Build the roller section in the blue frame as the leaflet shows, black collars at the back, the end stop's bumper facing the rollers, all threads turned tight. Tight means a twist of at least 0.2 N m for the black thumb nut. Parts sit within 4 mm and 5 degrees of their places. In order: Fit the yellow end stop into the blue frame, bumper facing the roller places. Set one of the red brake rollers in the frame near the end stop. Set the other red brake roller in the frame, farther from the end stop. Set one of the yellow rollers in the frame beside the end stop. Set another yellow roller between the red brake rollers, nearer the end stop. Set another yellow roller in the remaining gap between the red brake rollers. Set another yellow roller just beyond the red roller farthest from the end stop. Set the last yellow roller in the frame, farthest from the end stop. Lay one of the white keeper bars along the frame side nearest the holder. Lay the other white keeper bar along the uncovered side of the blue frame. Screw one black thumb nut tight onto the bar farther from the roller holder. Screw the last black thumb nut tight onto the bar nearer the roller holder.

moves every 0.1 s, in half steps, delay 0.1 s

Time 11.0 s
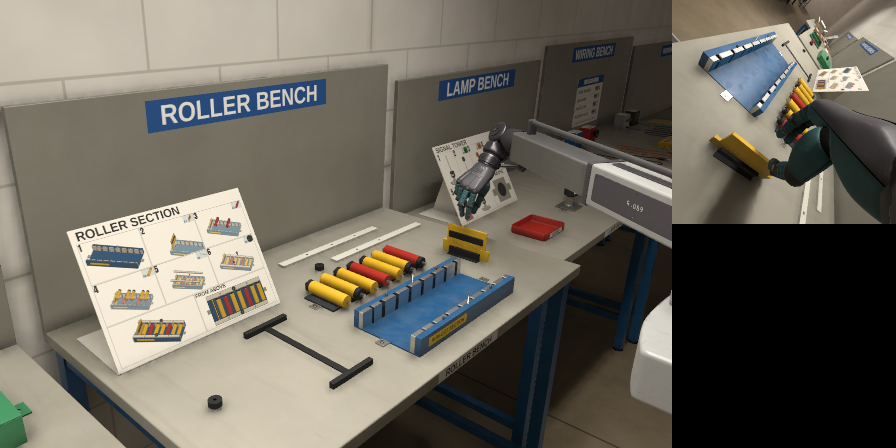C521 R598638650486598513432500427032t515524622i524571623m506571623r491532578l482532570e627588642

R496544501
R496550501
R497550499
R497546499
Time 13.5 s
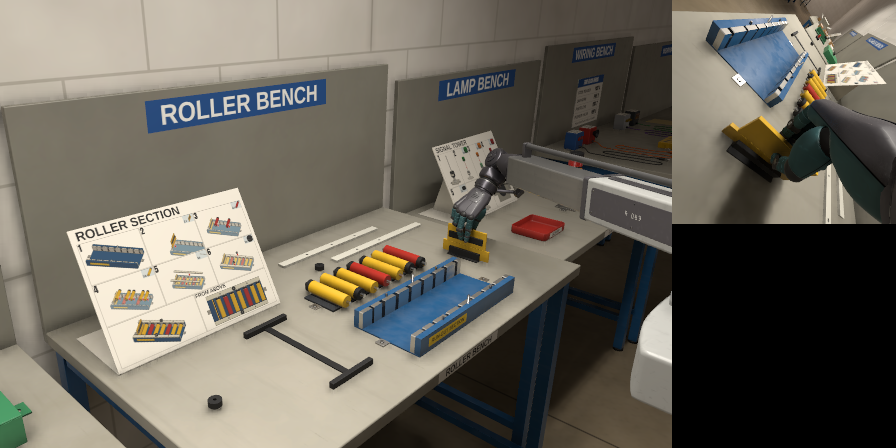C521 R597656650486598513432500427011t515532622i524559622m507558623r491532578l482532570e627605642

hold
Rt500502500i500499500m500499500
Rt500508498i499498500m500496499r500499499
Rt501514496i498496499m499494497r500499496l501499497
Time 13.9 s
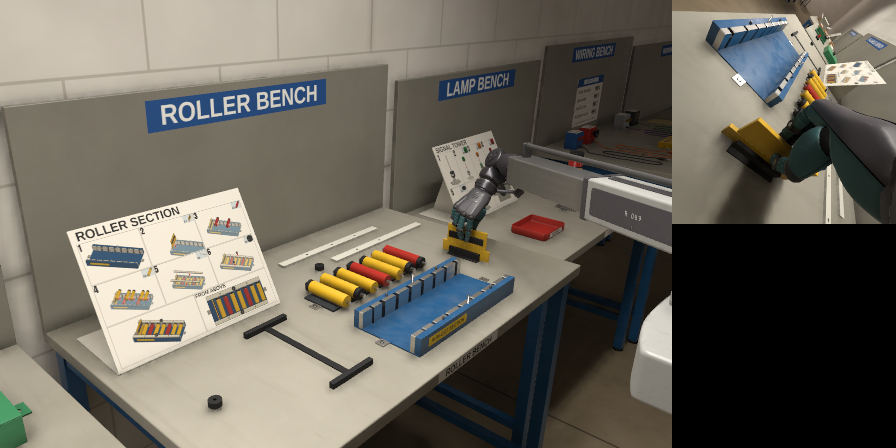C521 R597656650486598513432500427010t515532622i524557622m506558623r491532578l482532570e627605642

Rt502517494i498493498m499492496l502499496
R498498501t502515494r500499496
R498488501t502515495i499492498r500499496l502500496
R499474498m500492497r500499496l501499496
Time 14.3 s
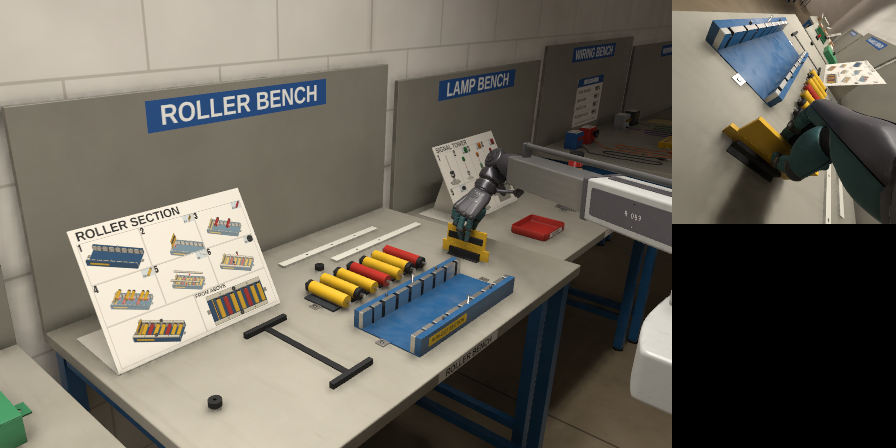C521 R597656650486598513432500427007t515534622i523556622m506557623r492531575l483531566e627605642

R499456498r500499496l501499496
R498442497500502500500t502516494r500499496l501499496
R493442486500508500500r500499496l501500497
R487450477500516500500i498494498r500499496l501500497
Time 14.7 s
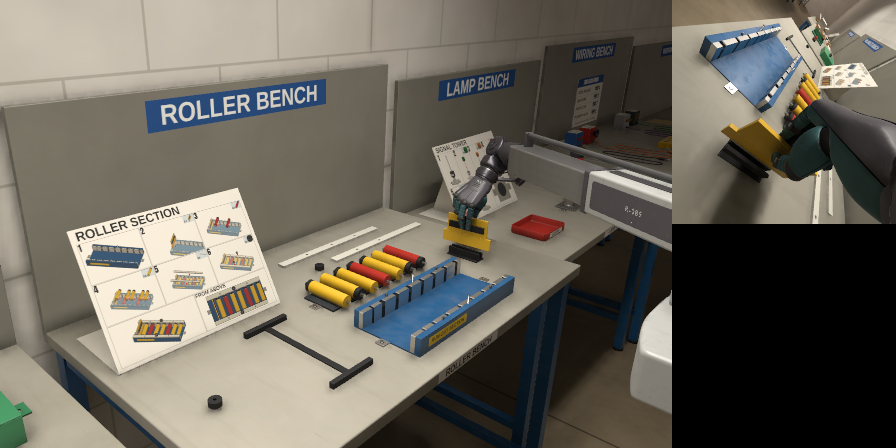C521 R596646649486598513431500428007t515533622i524555621m507556623r492529570l484530561e627597641

R487466477500524500500r500499496
R485480478500530500500
R482488469500540500500r500500496l500501499
R474490455500550500500
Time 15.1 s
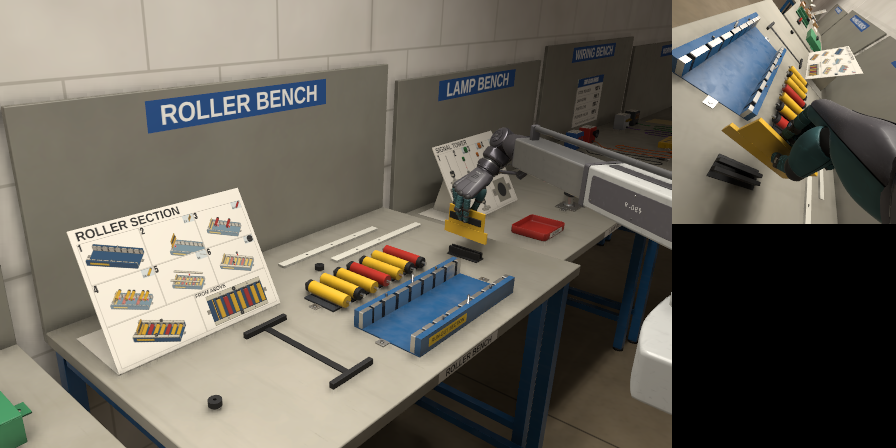C521 R593639644489598516418500443007t515533622i523555621m507556623r492528567l484530558e626590632

R466490439500556500500
R460492430500556500500
R460494430501548502500i499494498r500500497
R464496435501540502500
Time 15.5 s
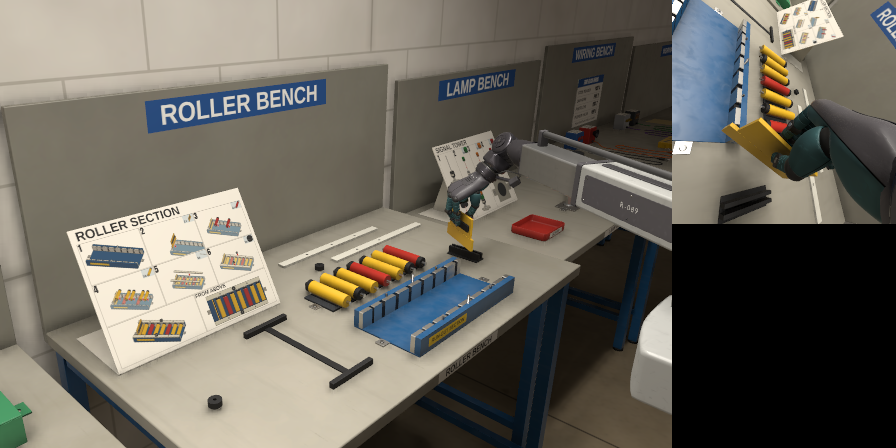C521 R586638630497598519402501481007t515533622i523556621m507556623r492529565l483531557e624589609

R471496447500534500500
R475498456500534500500
R470498452498542501500
R466498443498550501500
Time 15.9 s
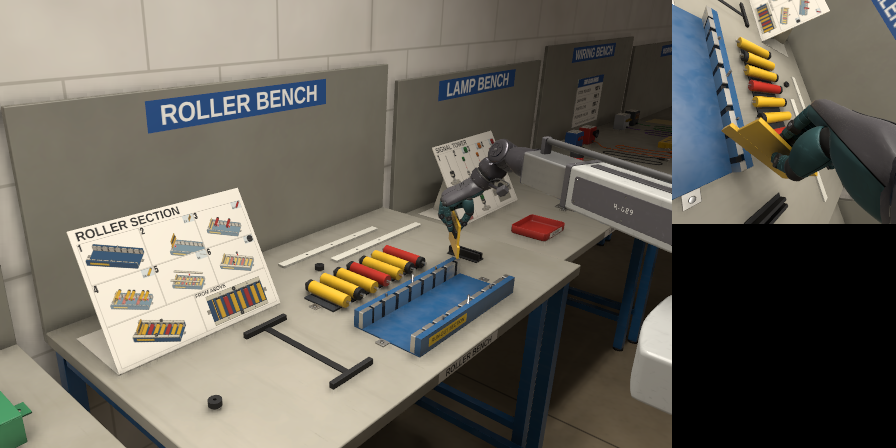C521 R580638619502598519401500510007t515533622i523555621m507556623r492528564l483531557e618588589

R465498437500554500500
R464498435500556500500
R462496436500556500500
R462496436500556500500
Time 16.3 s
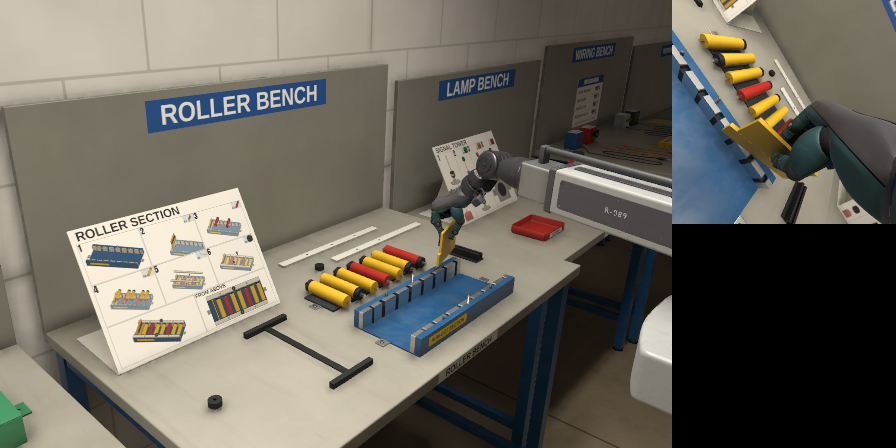C521 R572637604510598516413500550007t515533622i523555621m507556623r492528564l483531557e609588568

R462498436500558500500
R463498438500558500500
R463500438500558500500
R463500438500558500500
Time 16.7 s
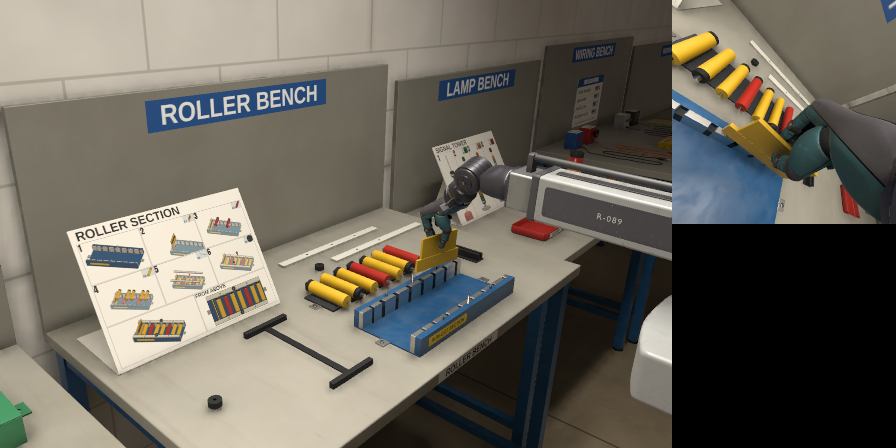C521 R564637590516598511442500582007t515533622i523555621m507556623r492528564l483531557e596588549

R463498438498558501500
R464498440498558501500
R464498440497558499500
R464500440497558499500
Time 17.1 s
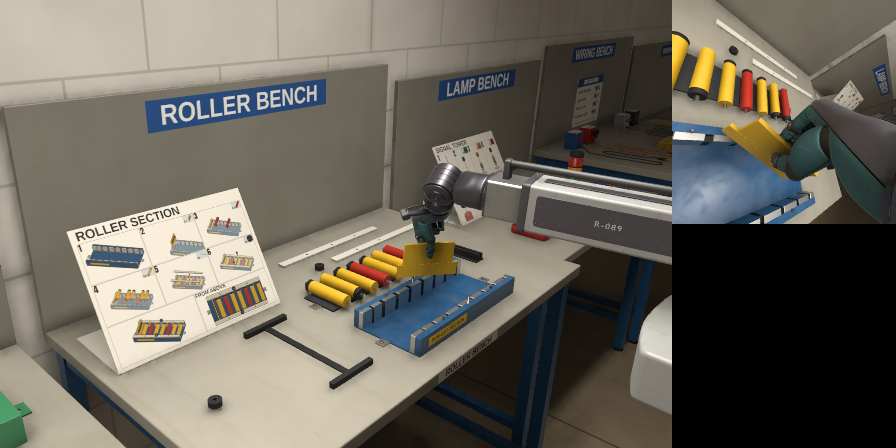C521 R556637575518598504483499599007t515533622i523555621m507556623r492528564l483531557e579588535

R469500446499552498500
R471498450499548498500
R472500451497542499500
R471502450497538499500
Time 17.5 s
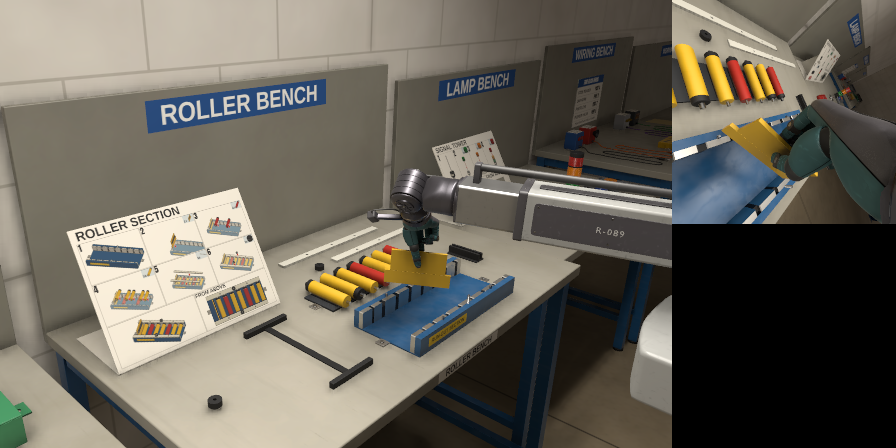C521 R549636562518598497521499598007t515533622i523555621m507556623r492528564l483531557e563588527

R466504443496544501500t501517493i499495498
R462506436496552501500
R463514438496550498500
R470520448496542498500
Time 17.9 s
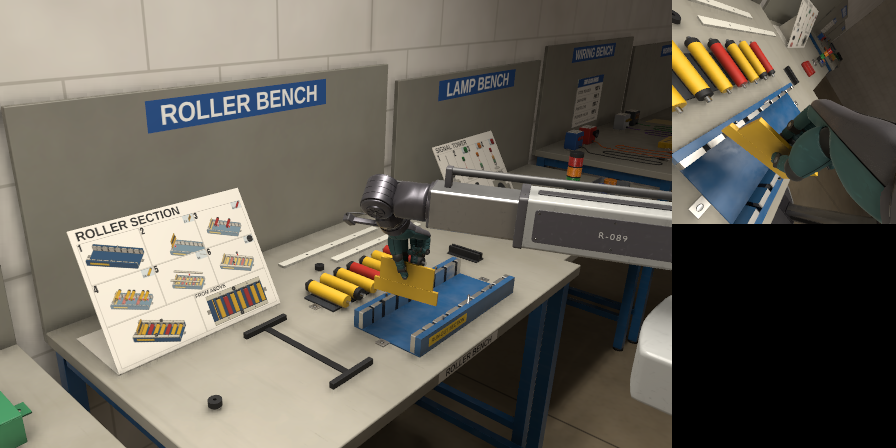C521 R541638549515598491554499584007t515534622i523556621m507556623r492528564l483531557e548588520

R481522465497528499500
R489522481496512501500
R496512493496504501500
hold
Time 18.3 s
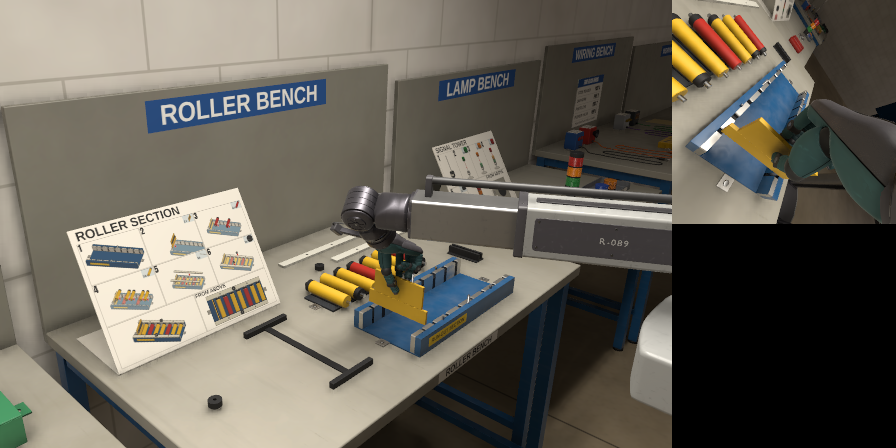C521 R537642541514598488567500574007t515534622i523556621m507556623r492528564l483531557e539592517

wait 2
R501500502
hold
R502500503
hold
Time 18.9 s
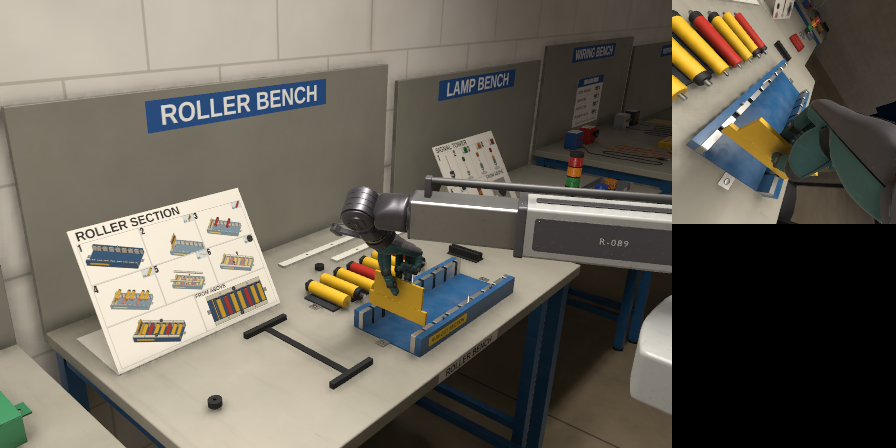C521 R537643541514598487567500574007t515534622i523556621m507556623r492528564l483531557e539593517

hold
hold
R502502506
R503506508500502500500
R503508508
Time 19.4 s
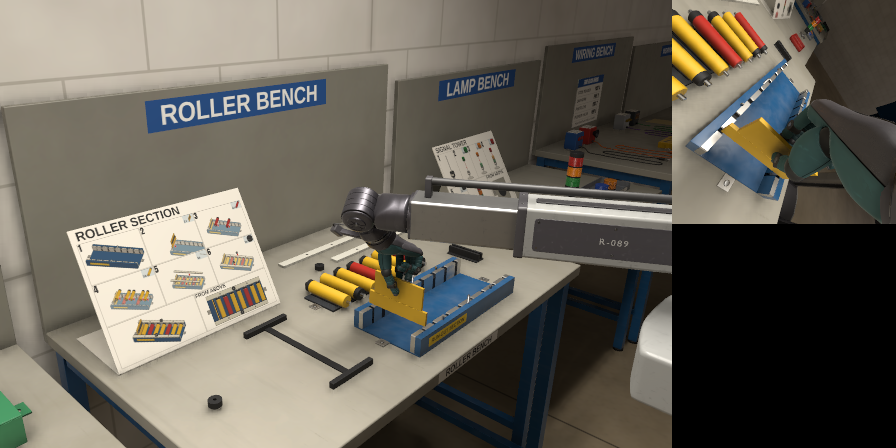C521 R537643542514598487568500574007t515534622i523556621m507556623r492528564l483531557e539593518

R502510506
R501512504
R499514503
R501512502
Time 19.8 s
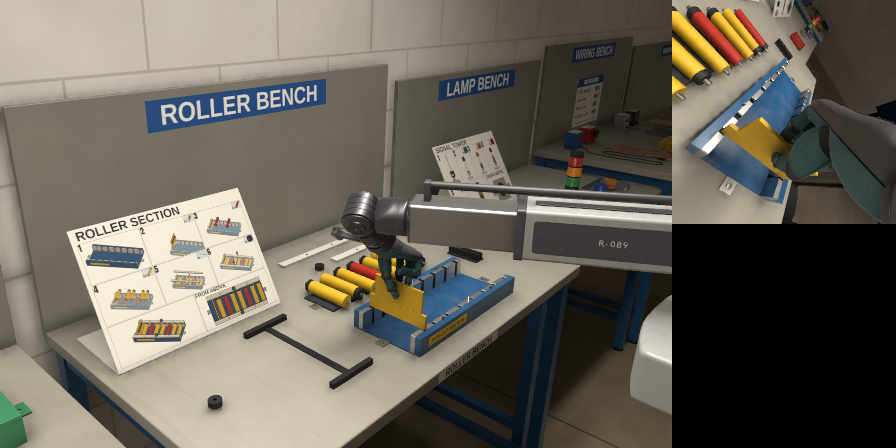C521 R537646542514598487568500573007t515534622i523556621m507556623r492528564l483531557e539595519

R501508502
hold
hold
hold
hold
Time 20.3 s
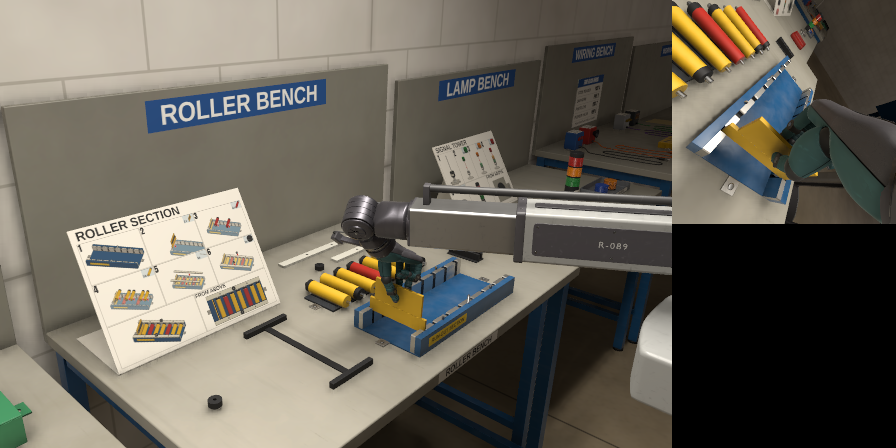C521 R537648542514598487568500573007t515534622i523556621m507556623r492528564l483531557e539597519

hold
hold
R501498504
Ri500495499m499492496
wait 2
R501504502
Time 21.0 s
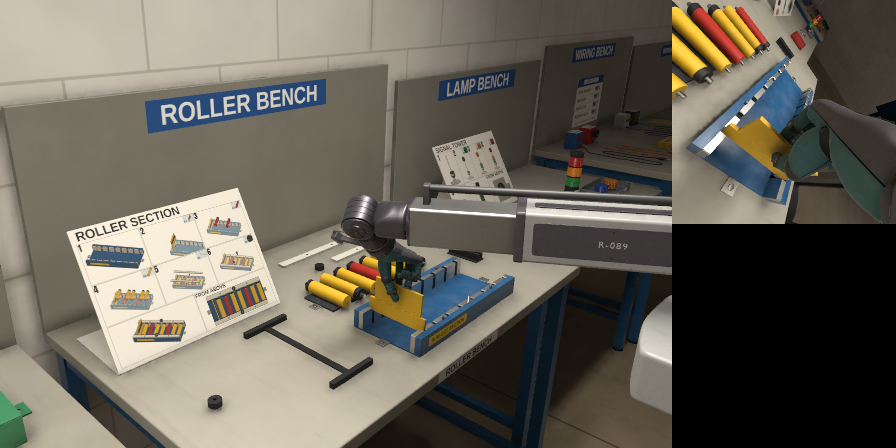C521 R537648543514598487568500573007t515534622i524556622m507556623r492528564l483531557e539597519

R501510502
R501520502
R499526503
R499522503502500499500
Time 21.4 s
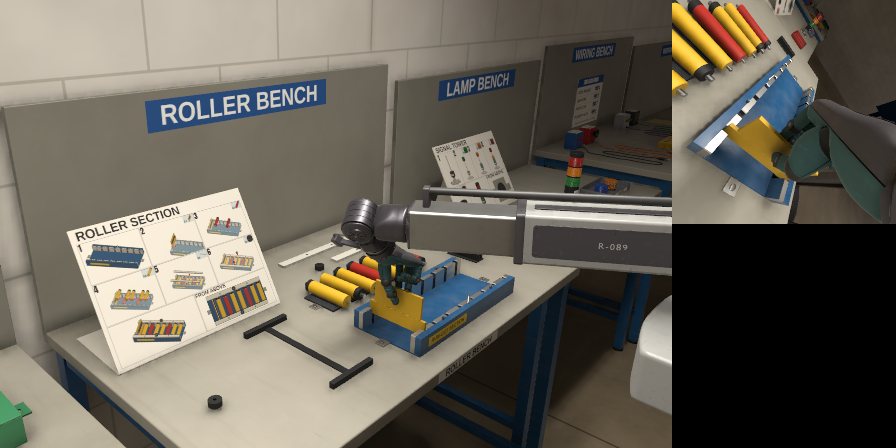C521 R537649543514598487568500573007t515534622i525556622m507556623r492528564l483531557e539599519

R501514502
hold
hold
hold
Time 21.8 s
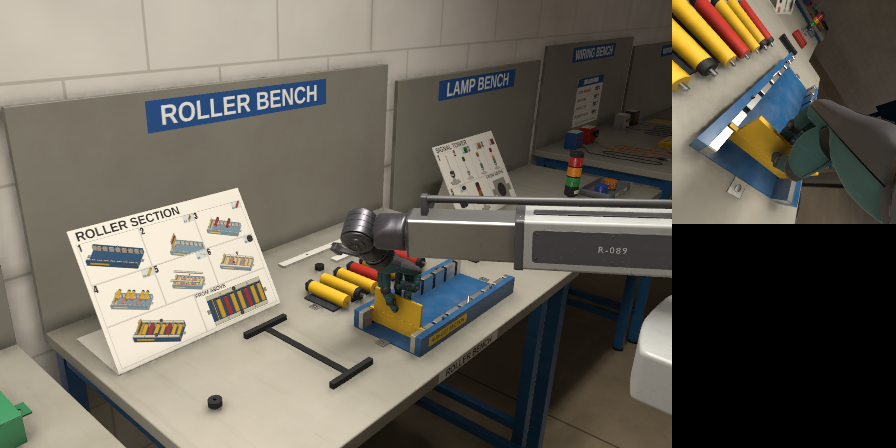C521 R537654542514598488568499573007t515534622i525556622m507556623r492528564l483531557e538602519

R501500502t501509497i499498499m499496498r500500499l501500500
Rt500501500i500501500m500501500r500500499l501500500
Rt500499500r499500500l500500501
Rr499500500l500500501
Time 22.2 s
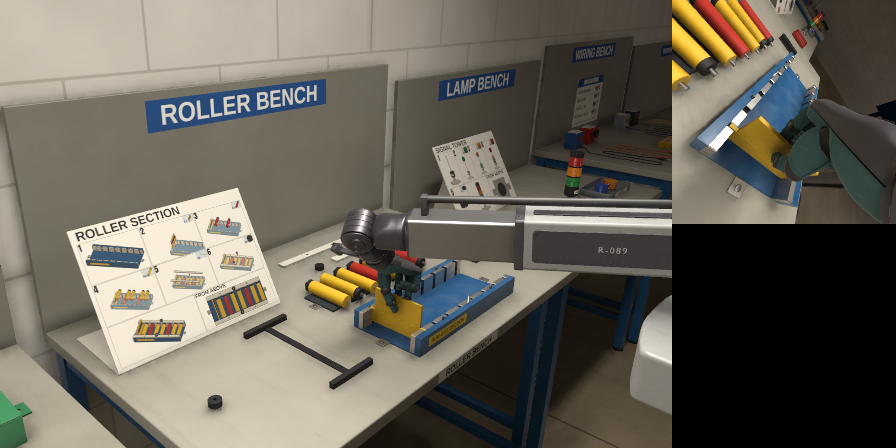C521 R537654542514598488568499573009t515533622i524557622m506557623r492528564l483531556e539602518

Rt500499499i500501500m500501499r499500500
Rm500501500r500500499
Rt500496500i500505501m500505500r501500500
Rt500492500i500510501m500509500r500500504l500500502
Rt500490500i499513501m500512500r499502509l500501509
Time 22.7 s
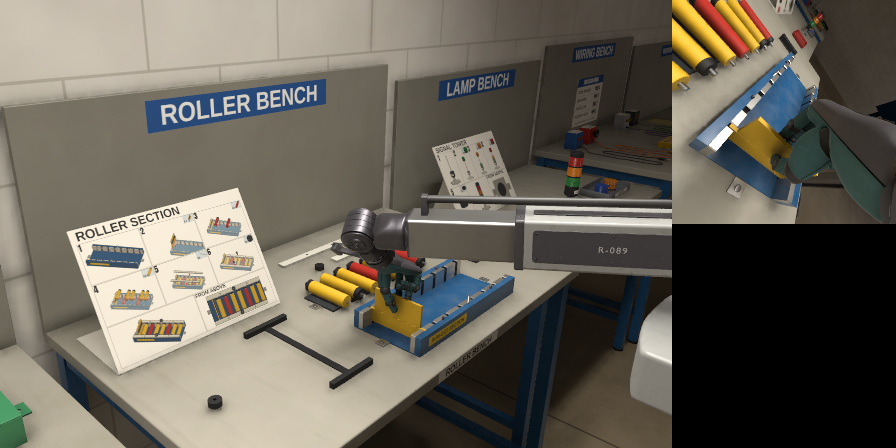C521 R538654542514598488568499573016t515530622i525560622m507561623r492528565l483531557e539602518

Rt500491500i499513500m500511500l500500506
Rt500496500r500501505l500501509
Rt500499500i500502499r500501503
Rt500501500r500501503l500501506
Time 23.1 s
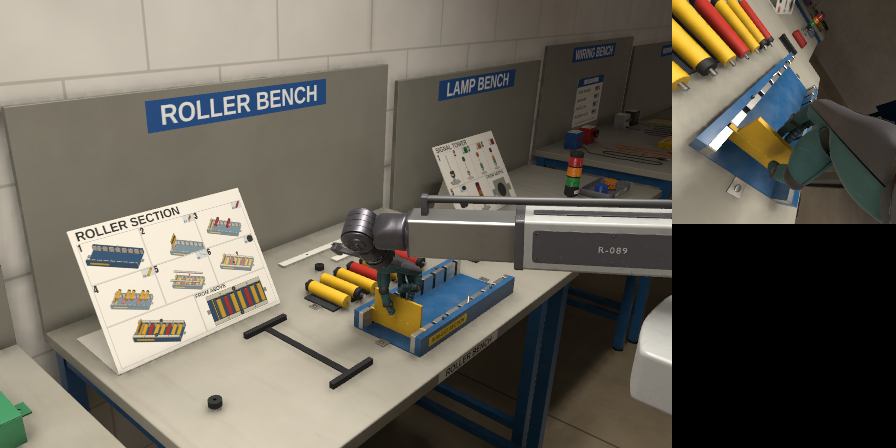C521 R538654542514598488568499573038t515521622i524574623m507573623r492530574l483531566e539602518

Ri500499500r500501503l500501502
R499492503l500501502
R499480503r500500501l500501502
R501464504
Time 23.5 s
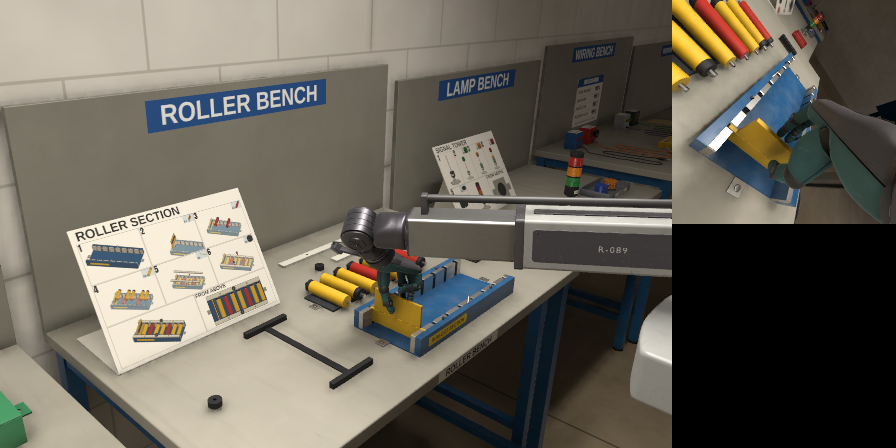C521 R537653542514598488568499573037t515522622i524573623m507573623r492531578l482532569e538602518

R499448510498496501500
R497448517498484501500
R496462522499470498500
R495480528499458496500
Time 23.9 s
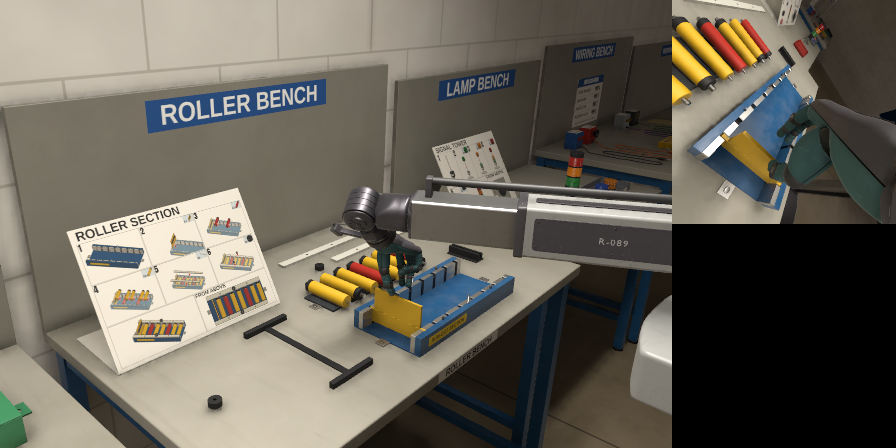C521 R537642545515598488562500579036t515522622i524573623m507573623r492531578l482532570e539593519

R493488536499446496500
R491494540498442497500
R492498542498440497500
R491500544499440496500
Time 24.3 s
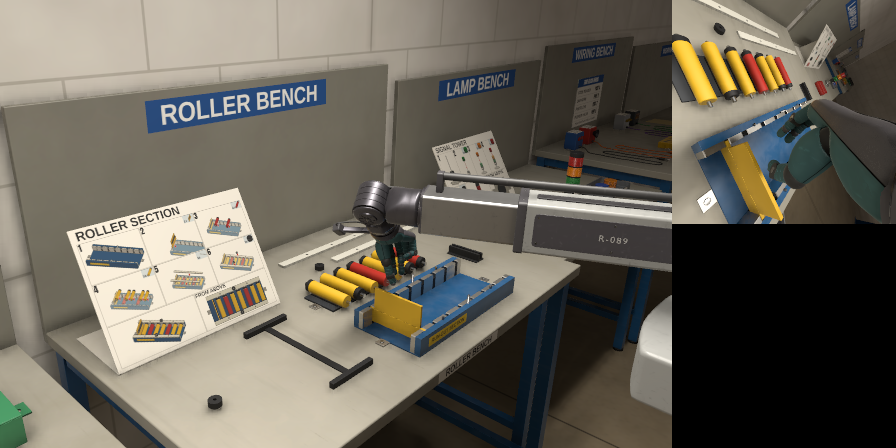C521 R535640552522597494526500597036t515522622i524573623m507573623r492531578l482532570e544591520

R491502544502440496500
R491502544502440496500
R493502543501438497500
R491502544501438497500
